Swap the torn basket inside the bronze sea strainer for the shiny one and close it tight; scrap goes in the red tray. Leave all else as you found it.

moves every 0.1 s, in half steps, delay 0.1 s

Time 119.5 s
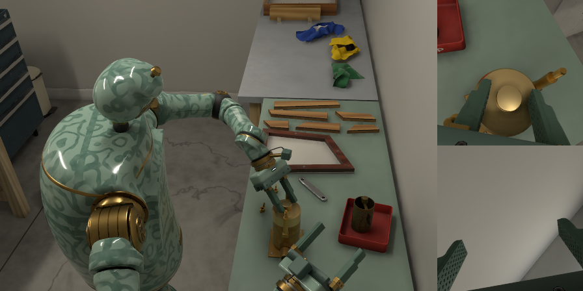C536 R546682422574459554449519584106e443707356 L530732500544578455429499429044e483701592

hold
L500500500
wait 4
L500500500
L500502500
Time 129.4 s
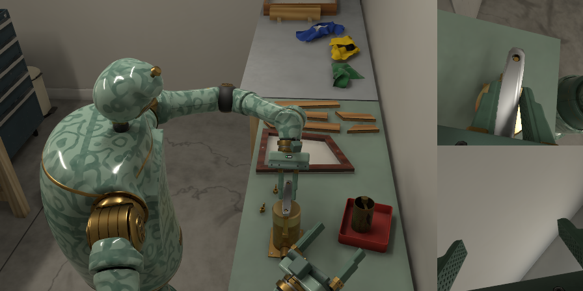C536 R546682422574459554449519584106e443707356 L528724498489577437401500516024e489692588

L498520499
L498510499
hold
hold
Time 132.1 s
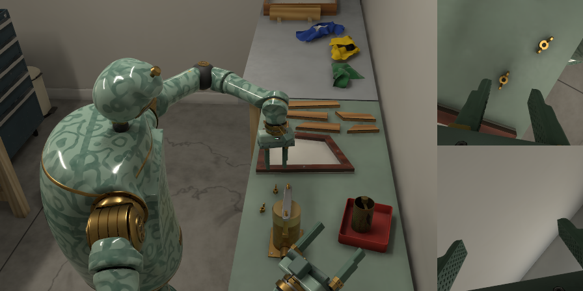C536 R546682422574459554449519584106e443707356 L526744557500599485401498489044e470683609

L499580507518490499500
L499554504513494500500
L499526502508498499500
hold
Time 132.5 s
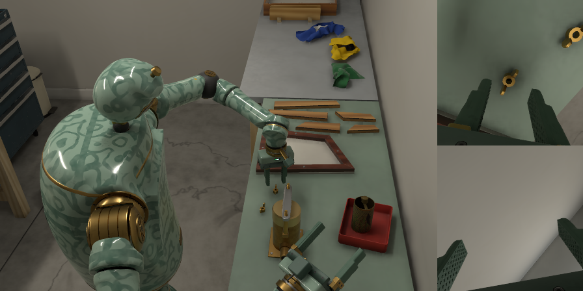C536 R546682422574459554449519584106e443707356 L526761559500600498401499483044e474689606

L498500499500500500500
hold
L500502500
L500520500
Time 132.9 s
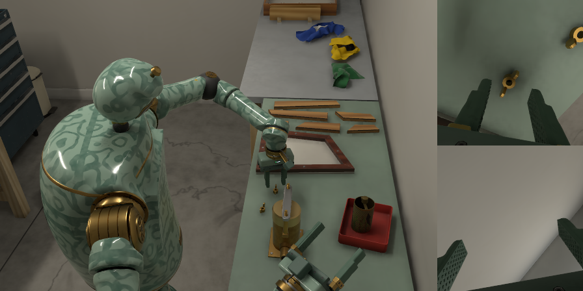C536 R546682422574459554449519584106e443707356 L526763560500600500402500482044e474689605

L500536500
L500536503
L500528503
L500514500
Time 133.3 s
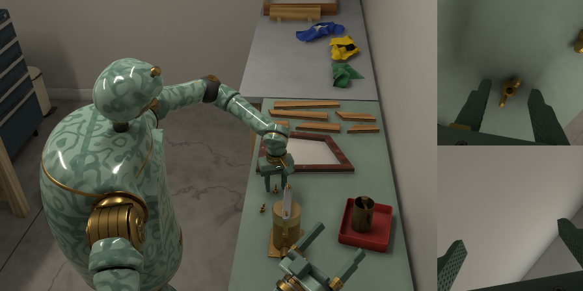C536 R546682422574459554449519584106e443707356 L526769560500600500402500482044e474692604

L498504499
hold
hold
L500500500500498500460
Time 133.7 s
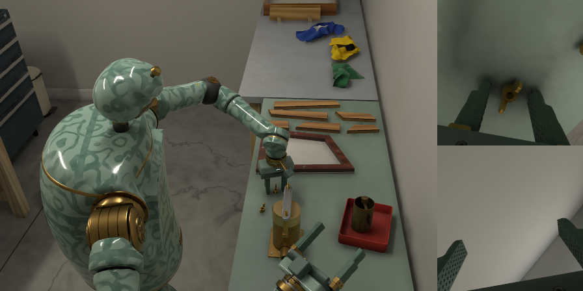C536 R546682422574459554449519584106e443707356 L526771560500600500402500482044e474693604

L500500500500498500460
L500498500500500500460
L499498502500502500485
hold
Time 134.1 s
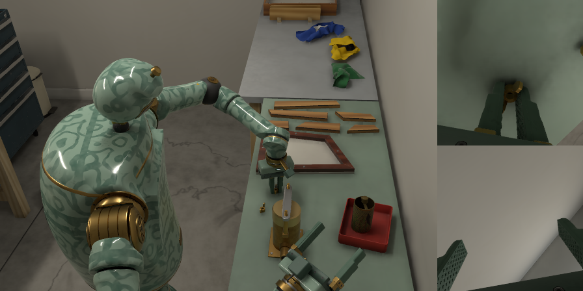C536 R546682422574459554449519584106e443707356 L527771560500600500402500482015e474693604

hold
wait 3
L499474494
L501446486500498500500
L502424468
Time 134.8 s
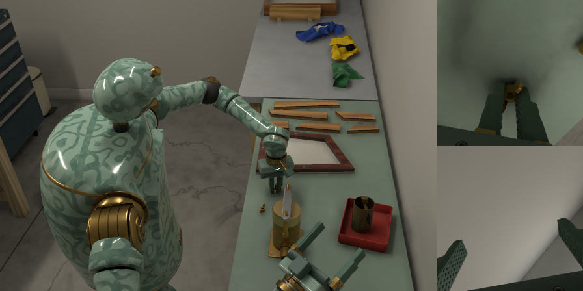C536 R546682422574459554449519584106e443707356 L527769559500600500402500482015e474692604

L504414450
L505410438
L506412434500498500500
L506412434
